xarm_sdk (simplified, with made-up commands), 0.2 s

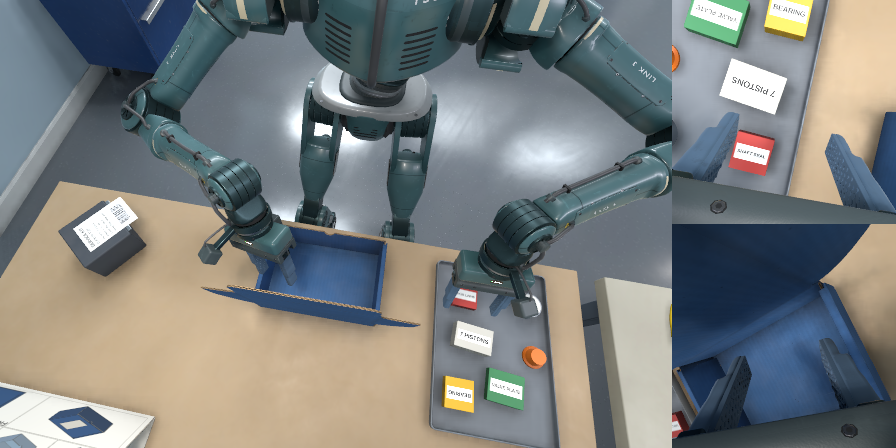R 467 -119 136, 33 24 -91, -24 -91 -33, 60. L 459 248 129, 34 0 -94, 1 -100 0, 76. Base. Camera 627 22 757, -41 -7 -91, -18 98 1
right.set_servo_cartesian([467.2, -118.5, 136.2, -160.3, -14.0, -19.9])
right.set_gripper_position(463)
left.set_servo_cartesian([459.3, 247.9, 129.4, -179.8, -19.8, 0.4])
left.set_gripper_position(584)
base.move(0.0, 0.0, 0.0)

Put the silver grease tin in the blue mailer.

right.set_servo_cartesian([466.8, -119.0, 136.4, -160.2, -14.0, -19.9])
left.set_servo_cartesian([459.0, 247.4, 129.7, -179.8, -19.8, 0.3])
base.move(15.5, 24.7, 0.1)
